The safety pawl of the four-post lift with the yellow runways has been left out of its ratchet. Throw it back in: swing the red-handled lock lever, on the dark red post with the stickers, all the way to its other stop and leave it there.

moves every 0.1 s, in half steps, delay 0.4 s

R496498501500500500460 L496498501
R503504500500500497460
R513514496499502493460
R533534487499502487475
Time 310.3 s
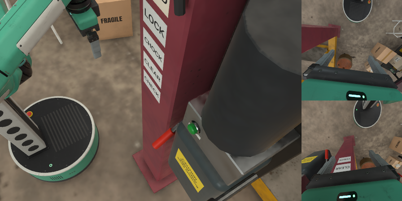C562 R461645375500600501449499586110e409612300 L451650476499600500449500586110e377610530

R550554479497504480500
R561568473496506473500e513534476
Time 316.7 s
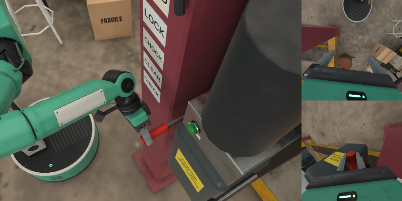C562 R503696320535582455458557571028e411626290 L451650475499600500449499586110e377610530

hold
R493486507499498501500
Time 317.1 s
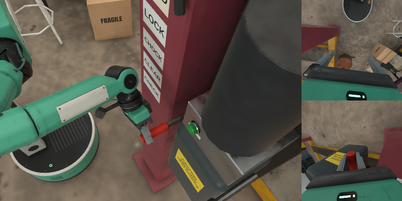C562 R503694320533582454456557570028e412625291 L451649475499600500449499586110e377611531

R493476507497496503500
hold
hold
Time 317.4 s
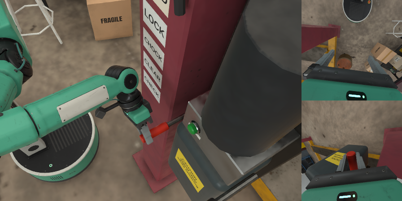C562 R503694320532582453456557570028e412624291 L452650475499600500449499586110e377611531

hold
R494478506497498500540
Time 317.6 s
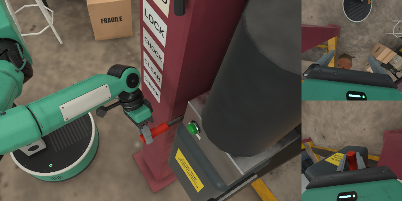C562 R503694320529583452454556569028e413624292 L452650475499600500449499586110e377611531

R494478506497498500540
R494480506499498499540
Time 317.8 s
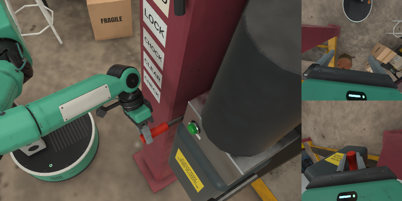C562 R503694320530583453454556569028e413624292 L452649475499600500449499586110e377611531

R496496501499498499519
hold
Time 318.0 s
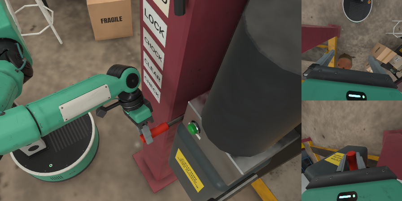C562 R503694320530583453454556569029e413624292 L452649475499600500449499586110e377610531

hold
R496494501
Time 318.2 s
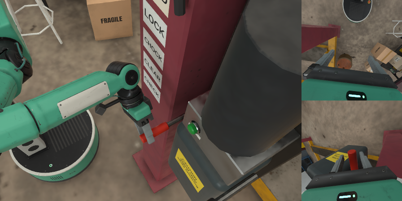C562 R502691321530582452454557568061e413623292 L451649476499600500449500586110e377610531

R489480508 L494498503
R480460520
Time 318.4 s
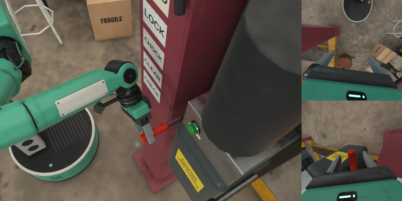C562 R502691321531582452454557568070e413623292 L451649476499600500449500586110e377610530

R470442530
R465428535
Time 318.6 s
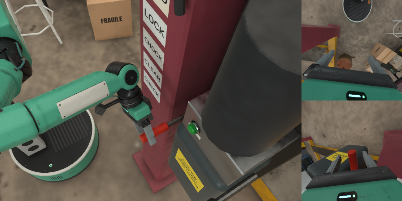C562 R502691321531582452454557568070e413623292 L452650475499600500449499586110e378611530

R459422535
R456422535
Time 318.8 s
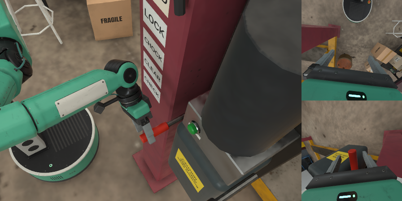C562 R501689322531582452454557568070e412623292 L451650475499600500449499586110e378611530

R458426534e483482511
R463436528e497502497
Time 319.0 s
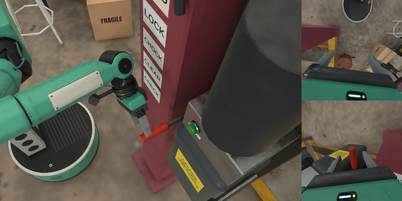C562 R498682325531582452454557568070e410621293 L451650476499600500449500586110e377611530

R473456518e507512490
R483476508e507508496
